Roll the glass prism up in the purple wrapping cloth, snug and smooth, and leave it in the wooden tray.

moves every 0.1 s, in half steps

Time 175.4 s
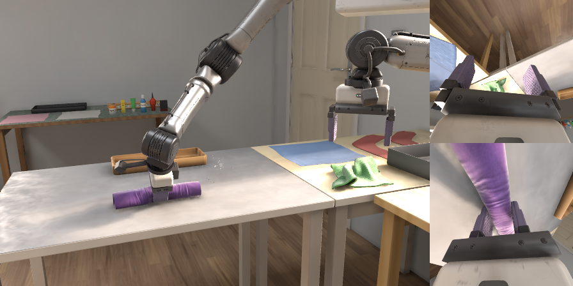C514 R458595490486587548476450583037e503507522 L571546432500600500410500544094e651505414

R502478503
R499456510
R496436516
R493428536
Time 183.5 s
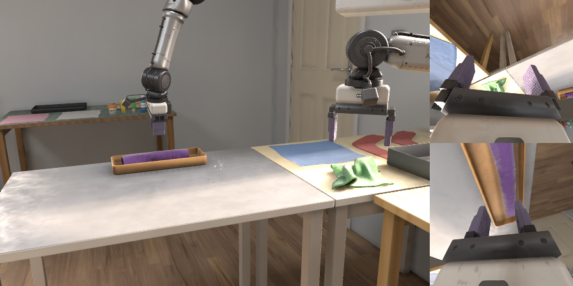C514 R448567565494598520472479594049e482447570 L571546432500600500410500544094e651505414

done
